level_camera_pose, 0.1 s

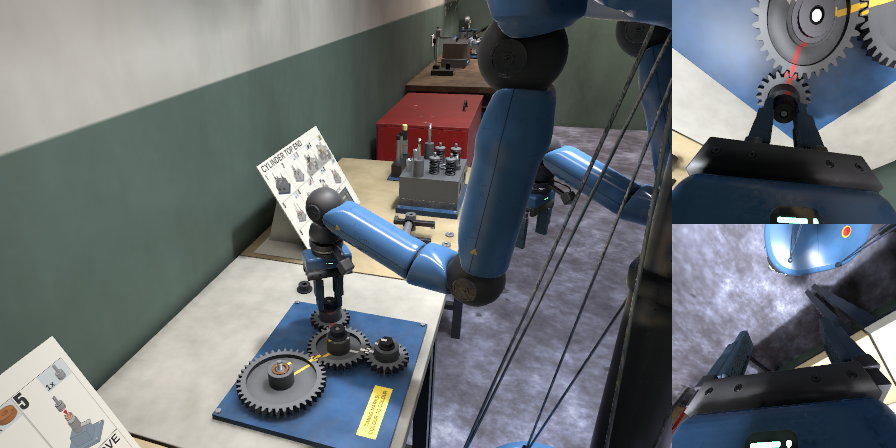R 461 589 1123, 0 100 0, -76 0 -65, 94. L -38 623 917, 0 100 0, -96 0 -27, 29. Base. Camera 697, -2 43 90, 100 4 0
R615647531500600500424500435094 L490656479500600500404500473029 B500500500

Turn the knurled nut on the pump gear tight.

L491658479500600500402500521019
